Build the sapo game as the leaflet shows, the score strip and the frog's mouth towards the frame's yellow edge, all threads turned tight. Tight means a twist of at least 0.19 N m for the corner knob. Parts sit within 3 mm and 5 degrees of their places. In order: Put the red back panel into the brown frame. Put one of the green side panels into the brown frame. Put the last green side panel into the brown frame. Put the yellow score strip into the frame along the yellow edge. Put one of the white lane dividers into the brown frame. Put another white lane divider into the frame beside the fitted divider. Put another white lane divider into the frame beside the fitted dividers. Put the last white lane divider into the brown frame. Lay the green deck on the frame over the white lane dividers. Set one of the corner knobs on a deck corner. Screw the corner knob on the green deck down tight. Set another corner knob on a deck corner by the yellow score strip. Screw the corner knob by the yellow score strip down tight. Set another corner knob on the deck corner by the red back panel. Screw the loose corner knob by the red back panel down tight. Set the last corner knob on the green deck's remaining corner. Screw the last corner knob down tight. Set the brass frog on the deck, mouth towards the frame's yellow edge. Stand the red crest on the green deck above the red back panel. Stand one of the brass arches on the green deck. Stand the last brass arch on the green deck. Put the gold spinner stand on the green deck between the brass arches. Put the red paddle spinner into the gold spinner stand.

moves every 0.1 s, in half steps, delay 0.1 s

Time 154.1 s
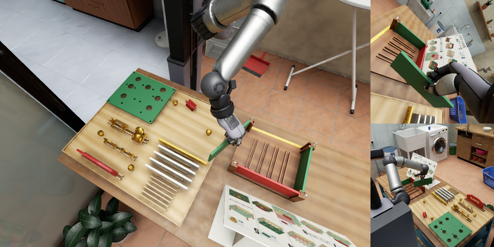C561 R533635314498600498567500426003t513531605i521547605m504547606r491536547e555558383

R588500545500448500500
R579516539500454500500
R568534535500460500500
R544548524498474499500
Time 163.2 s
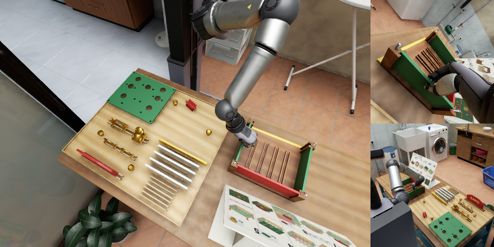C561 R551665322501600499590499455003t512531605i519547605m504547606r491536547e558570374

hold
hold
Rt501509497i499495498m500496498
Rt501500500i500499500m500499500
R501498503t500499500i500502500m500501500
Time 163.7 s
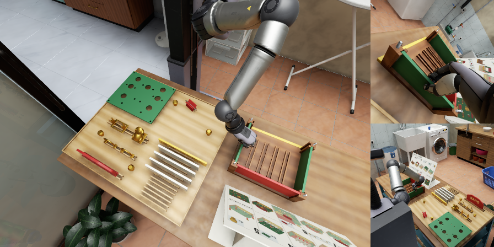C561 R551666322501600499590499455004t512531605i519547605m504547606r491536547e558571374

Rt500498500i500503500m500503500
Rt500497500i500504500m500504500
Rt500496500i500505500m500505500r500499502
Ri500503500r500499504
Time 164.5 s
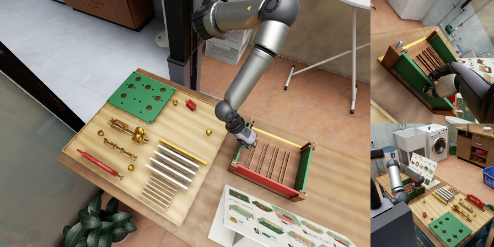C561 R551666322501600499590499455015t512525605i519553606m505553606r491534553e558571374

Rr500500502
R499486502
R499468502
R499442502e502472527
R501418503e506460541
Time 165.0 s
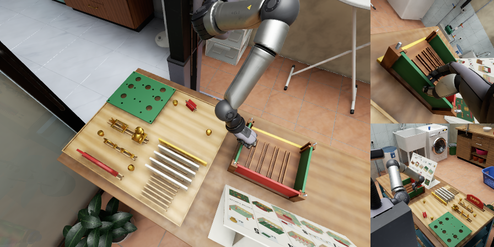C561 R551665322501600499590499455015t512525605i520553606m505553606r491534555e558570374

R501410503e503458542
R501418503e500462539
R499440502e498474527
R499464502
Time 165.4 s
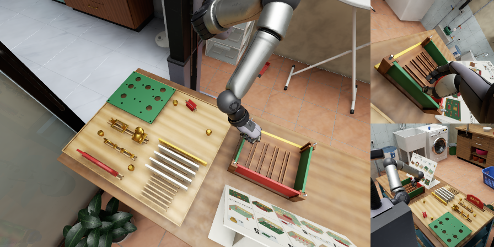C561 R551652322501600499590499456015t512525605i520553606m505553606r491534556e558564380

hold
hold
hold
hold
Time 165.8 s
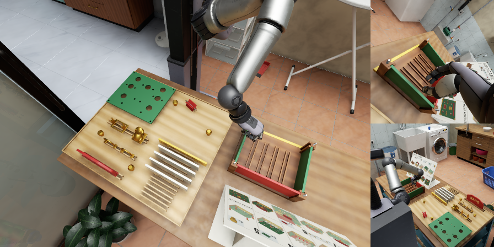C561 R551648322501600499590499455015t512525605i520553606m505553606r491534556e558562383

B499500500
B491501498
B477502494
B466502492
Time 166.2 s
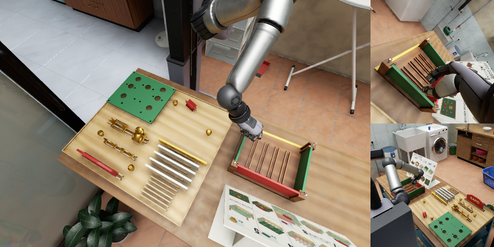C561 R549649323500600500589500455015t512525605i520553606m505553606r491534556e557562383

B465502492
B477502495
R507502498500500500500
hold
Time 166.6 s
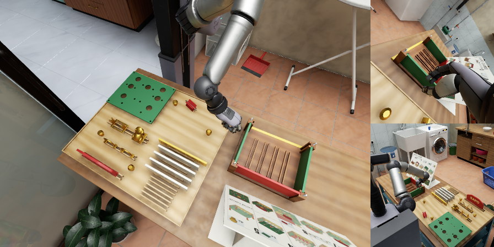C561 R534647330502600499588498453015t512525605i520553606m505553606r491534556e544562389

hold
hold
hold
hold
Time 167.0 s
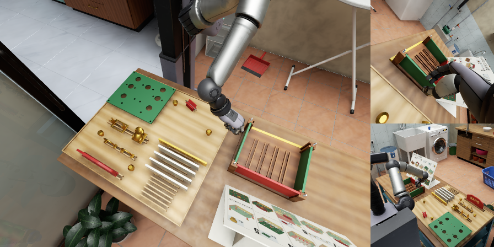C561 R536648329501600499589499453015t512525605i520553606m505553606r491534556e545562389

hold
hold
hold
R499492504502498501500e486488499
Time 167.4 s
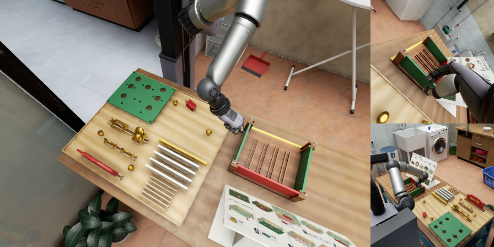C561 R536648329501600499588499453015t512525605i520553606m505553606r491534556e545562389

R496480505504496500500e464470499
R492468505506492500500e435450501
R487456506506486500500e409438501
R484448502504482500500e391434505
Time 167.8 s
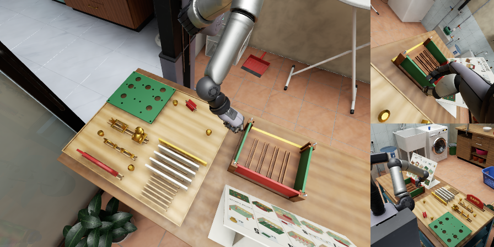C561 R535645329501600502590500456015t512525605i520553606m505553606r491534556e540558389

R481446499500480500500e383440508
R481450495496482500500e388452508
R486460492493484502500e409466508
R490472494e438480506
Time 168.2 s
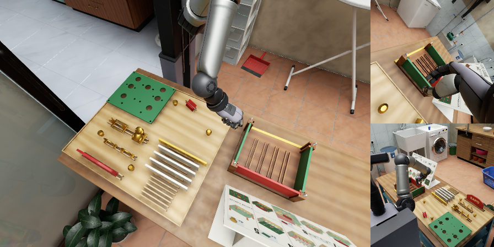C561 R532638329501600502594500465015t512525605i520553606m505553606r491534556e524548390

Re467490502
hold
hold
hold
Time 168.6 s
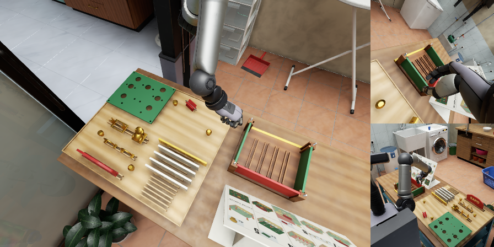C561 R531635328500600500595500468015t512525605i520553606m505553606r491534556e516546391

R494502500500492500500
R486508499500484500500e499512480
R472516495500472500500e500522466
R462522492500464500500e493530457
R456526492500456500500
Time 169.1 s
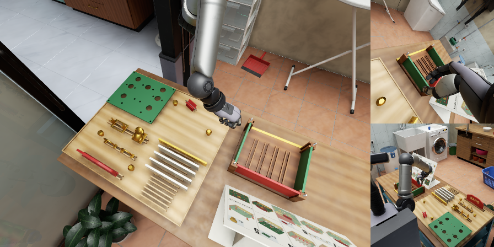C561 R529636328500600500597500474015t512525605i520553606m505553606r491534556e516547388

R452526490500454500500
R451528489500452500500
R451528489500452500500
R451528489500450500500
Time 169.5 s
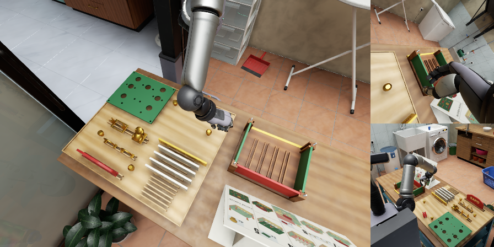C561 R522640326500600500600500498015t512525605i520553606m505553606r491534556e512552381

R451528489500450500500
R451528489500450500500e474546456
R451528489500452500500e477548459
R451530489500452500500
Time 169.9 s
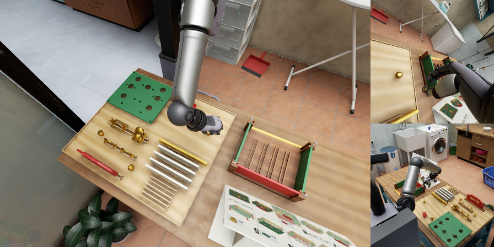C561 R514645324500600500597500525015t512525605i520553606m505553606r491534556e506559374

R452528490498452499500
R451528489498452499500
R451528489498452499500
R450528491500450500500
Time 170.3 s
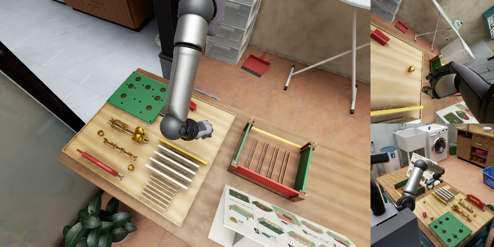C561 R507650322500600500587500549015t512525605i520553606m505553606r491534556e503566368

R451530489500450500500
R452528490500450500500
R451530489499452502500
R452532490499452502500
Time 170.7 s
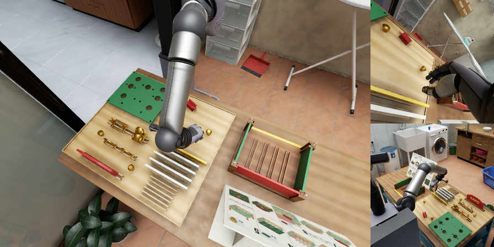C561 R499654320500600500571499570015t512525605i520553606m505553606r491534556e499574363

R454536491500456500500e475558482
R466542493500466500500e468552488
R477546498498478499500e464546488
R489536500
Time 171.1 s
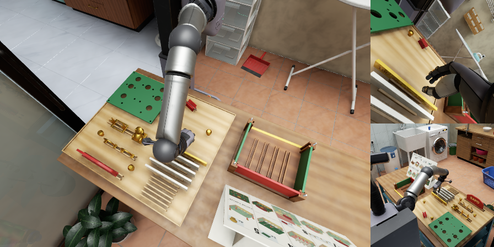C561 R492660318500600501552499585015t512525605i520553606m505553606r491534556e495583360

hold
hold
hold
hold
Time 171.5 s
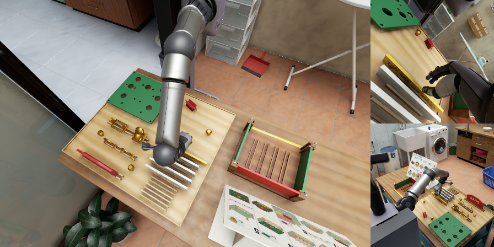C561 R490665318500600500548500588015t512525605i520553606m505553606r491534556e493586360

R499512502
R497528501
R497542501499502502500
R500546500
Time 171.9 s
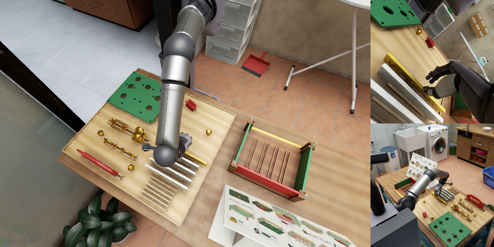C561 R490667318500600500548500588015t512525605i520553606m505553606r491534556e492587359

R500546500
R501540503500500500500
R501528503
hold
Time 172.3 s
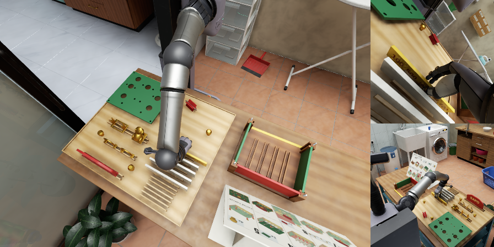C561 R490674318499600500549500587015t512525605i520553606m505553606r491534556e491593358

R501504503
Rt501500500
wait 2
Rt500506500i500494500m500494500
hold
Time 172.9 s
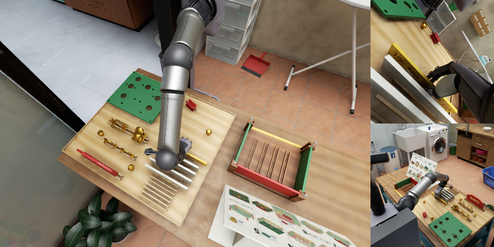C561 R490676318500600500549500587015t513526605i520553606m505553606r491534556e491594358

Rt500506500i500494500m500494500
Rt500504500i499493500m500498499
Rt501507497i499496498m500495497
Rt501514495i498494497m499493496r500500498
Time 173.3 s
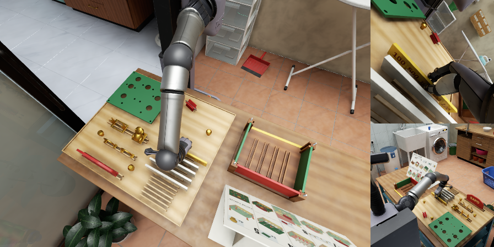C561 R490676318500600500549500587006t513530605i521548607m506549607r491534556e491594358

Rt502519492i498492496m499492496
Rt502518493i498491496r500500497
hold
R501496503r500500498
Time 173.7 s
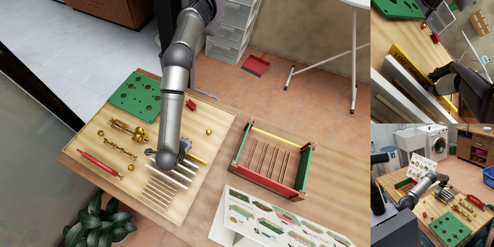C561 R490676318500600500549500587003t512532604i520547606m505547605r491534553e491595358

R501484503r500500498
R501464503
R505438504m500492497r500500498
R509412505500498500500
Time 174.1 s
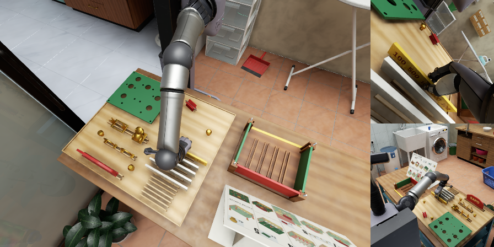C561 R490673318500600500549500587003t512532604i520547605m505547605r491534551e491593358

R527400515500494500500r500501498
R551398528500490500500
R578408541500484500500
R598418551500480500500m499492496r500501498
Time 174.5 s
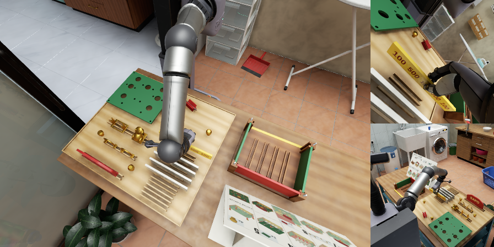C561 R495659320500600500546500589003t512532605i520547605m506547605r491535549e494582361

R611428556500478500500e562416539
R617438558501476498500e563426542
R621450560501476498500
R622464562501476498500
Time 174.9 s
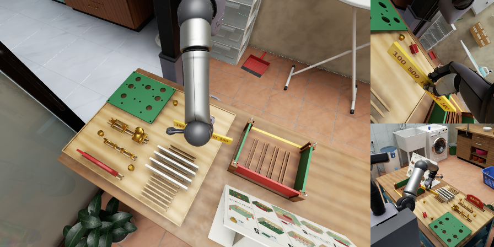C561 R512648328500600499535500594003t512532605i520547605m505547605r491535547e503567367

R611474556501478498500
R590484546501482498500
R562490533
R535496520500494500500
